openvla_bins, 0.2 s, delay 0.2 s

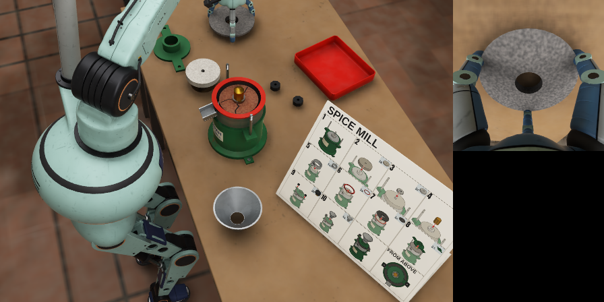R 17 -430 1850, -1 58 82, -3 -82 58, 141, tips 0 -79 147, 69 37 146, -69 37 146. Base. Camera 1275, 0 -58 -82

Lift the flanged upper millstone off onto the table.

128 129 129 128 128 128 237 128 114 125 152 140 125 105 139 125 128 128 128
